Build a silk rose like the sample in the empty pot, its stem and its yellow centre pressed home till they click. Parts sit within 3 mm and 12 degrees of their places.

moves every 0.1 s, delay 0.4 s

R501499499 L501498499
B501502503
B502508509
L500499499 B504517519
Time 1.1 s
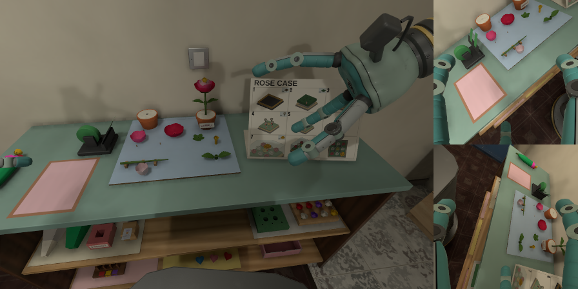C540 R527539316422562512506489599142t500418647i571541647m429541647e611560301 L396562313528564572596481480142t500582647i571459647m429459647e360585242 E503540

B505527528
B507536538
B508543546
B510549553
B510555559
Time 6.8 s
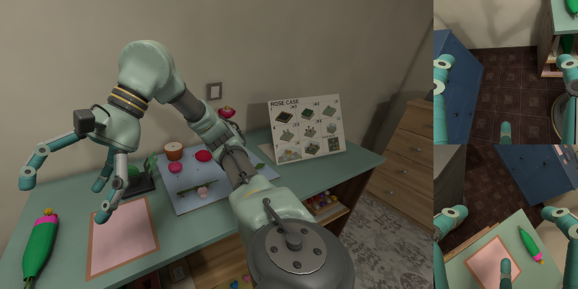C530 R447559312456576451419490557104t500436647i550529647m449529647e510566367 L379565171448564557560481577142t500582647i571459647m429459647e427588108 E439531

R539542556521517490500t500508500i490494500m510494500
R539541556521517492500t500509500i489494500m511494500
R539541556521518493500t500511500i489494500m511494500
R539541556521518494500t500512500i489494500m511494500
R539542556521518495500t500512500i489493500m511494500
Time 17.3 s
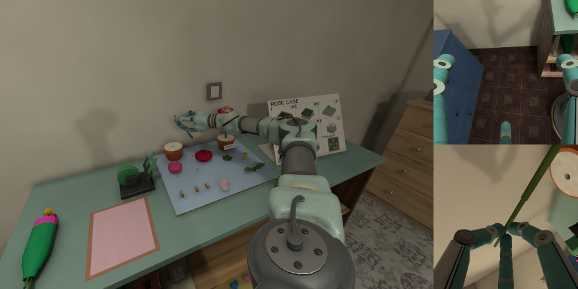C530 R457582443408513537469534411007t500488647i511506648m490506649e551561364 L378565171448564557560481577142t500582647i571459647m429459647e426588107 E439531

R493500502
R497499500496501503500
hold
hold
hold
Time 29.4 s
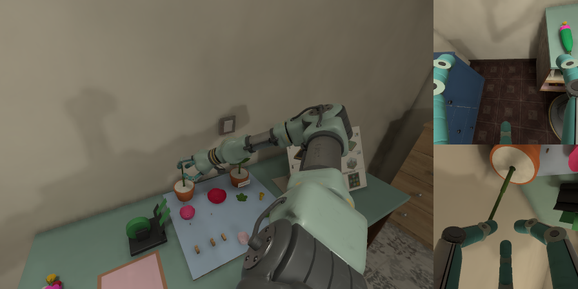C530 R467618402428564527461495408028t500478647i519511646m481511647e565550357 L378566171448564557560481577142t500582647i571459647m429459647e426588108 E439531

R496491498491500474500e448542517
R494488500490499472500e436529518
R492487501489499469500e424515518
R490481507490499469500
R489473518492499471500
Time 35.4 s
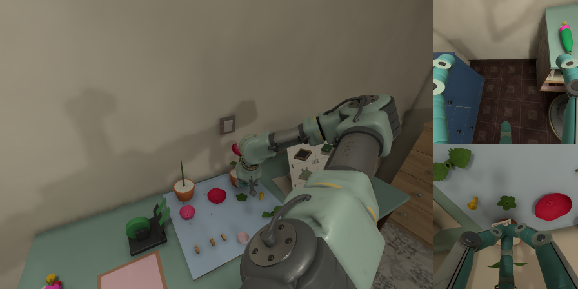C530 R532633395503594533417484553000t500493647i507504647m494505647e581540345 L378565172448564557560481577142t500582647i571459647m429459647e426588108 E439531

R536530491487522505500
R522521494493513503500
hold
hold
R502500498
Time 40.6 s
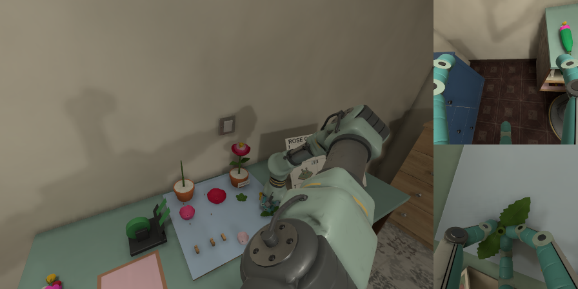C530 R556660388500600500454500589008t500478648i506504646m494505646e579547348 L378566172448564557560481577142t500582647i571459647m429459647e426588108 E439531

R446461511520500497500t500507497e498489499
R437460514527500498500e499496500
R431460515530500500500
R428460517531500503500
R427461518526500506500t500506498
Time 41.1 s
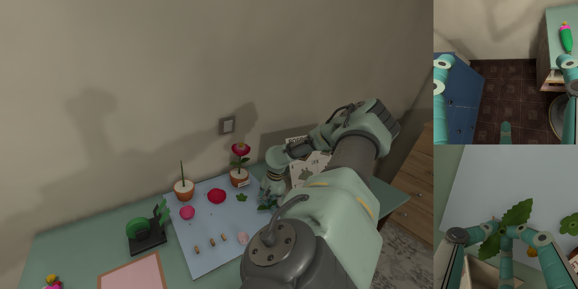C530 R549649390502600507454495589008t500480648i506505646m494505646e580542346 L378565172448564556560481577142t500582647i571459647m429459647e426588108 E439531

R428461519520499508500
R428462519511498508500
R428462519503497508500t500505498
R428462520494497506500
R428462520487497505500
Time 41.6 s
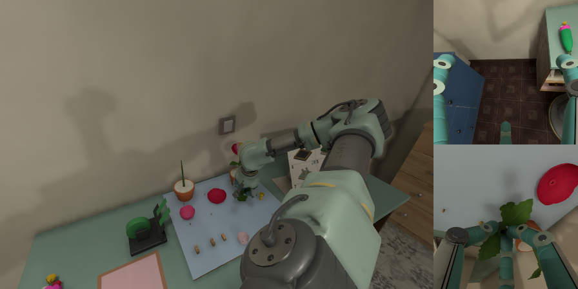C530 R522634398500591542454463581008t500480647i506506646m494505646e577545350 L378566172448564557560481577142t500582647i571459647m429459647e426588108 E439531

R428462521482497503500
R427462520480497502500
R428463519481497501500t500505498e415530528
R431465517483497500500
R443470513489497499500t500505499
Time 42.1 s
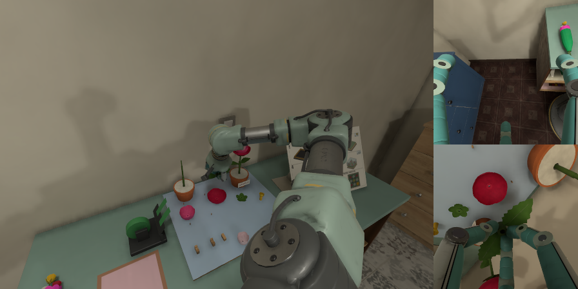C530 R494620406492591541455460580008t500480648i506506646m494505646e562557360 L378566171448564557560481577142t500582647i571459647m429459647e426588108 E439531

R457476509493498499500
R475485505
R488491502t500507497
R496496501t500508496
hold
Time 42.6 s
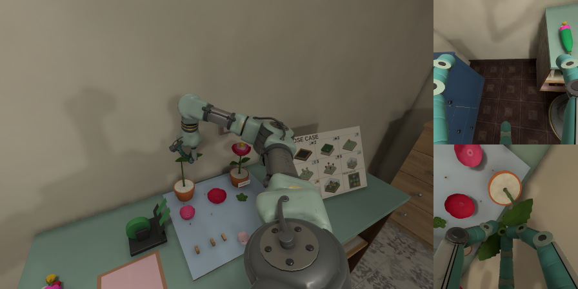C530 R468607412490598518452479585008t500480648i506506646m494505646e532565368 L378565171448564556560481577142t500582647i571459647m429459647e427588107 E439531

Rt500508496
Rt500508497
Rt500507497
hold
R501498499
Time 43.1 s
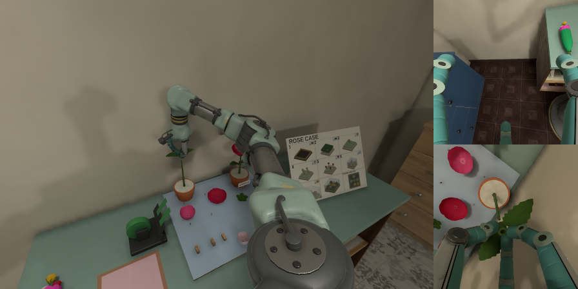C530 R462605413490598516452481585008t500481647i506506646m494506646e526564368 L379565171448564557560481577142t500582647i571459647m429459647e427588107 E439531

Rt500506498
hold
hold
hold
R501498499
hold
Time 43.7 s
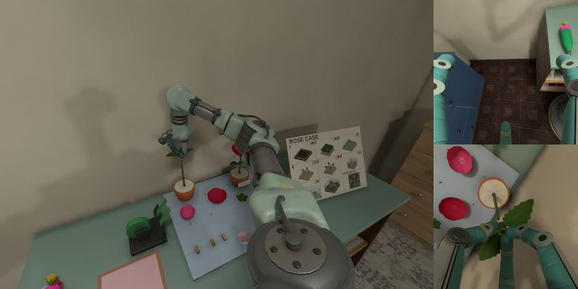C530 R462605414490598516452481585008t500481648i506506646m494506646e527564368 L378565171448564557560481577142t500582647i571459647m429459647e427588107 E439531

Rt500507497
R502498499
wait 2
Rt500508497
R502502499499500501500
R503507499498500504500
R504511500497500505500
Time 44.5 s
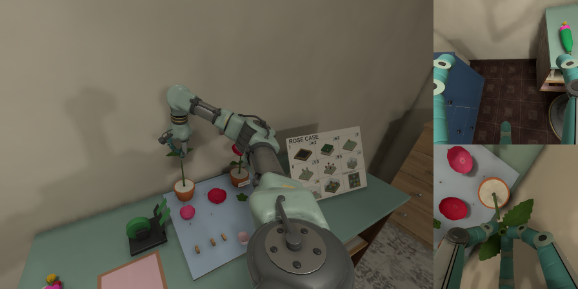C530 R463604413490598516452481585008t500481648i506506646m494506646e527564368 L378565171448564557560481577142t500582647i571459647m429459647e427588107 E439531

R503511500
R502510500
R501510499
R501511499
R501514499
R501517499
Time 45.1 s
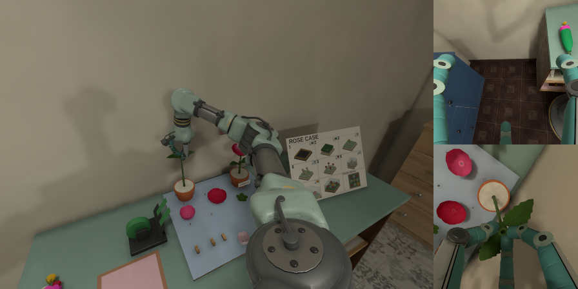C530 R463608414486598514452481586008t500481648i506506646m494506646e529566368 L378565171448564557560481577142t500582647i571459647m429459647e427588107 E439531

R501518499
R501515499
hold
hold
hold
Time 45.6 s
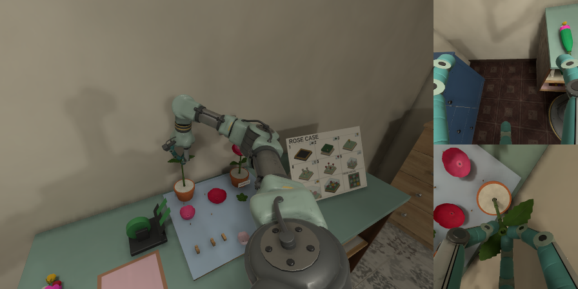C530 R463614414486598514452481586008t500481648i506506646m494506646e530568368 L378565171448564557560481577142t500582647i571459647m429459647e427588107 E439531

Ri498497499
hold
hold
hold
R500500500
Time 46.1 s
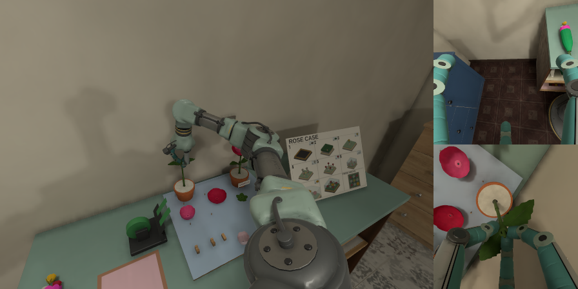C530 R463616414486598514452481586008t500481647i506507646m494506646e530569368 L378565171448564557560481577142t500582647i571459647m429459647e427588108 E439531

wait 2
R500500499t500504499
R500500498t500506498
hold
Rt500507497
Rt500508497
R501499499
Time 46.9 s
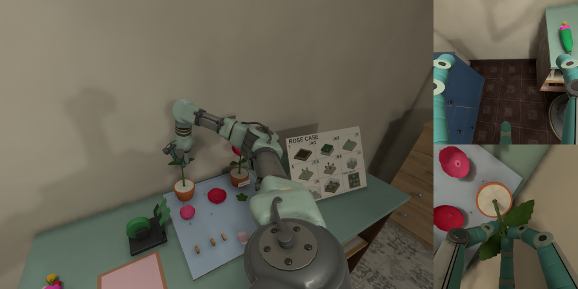C530 R463616414486598514452481586008t500481648i506507646m494506646e530569368 L378565171448564557560481577142t500582647i571459647m429459647e427588108 E439531

Rt500508496
hold
hold
hold
R501499500
R500499501
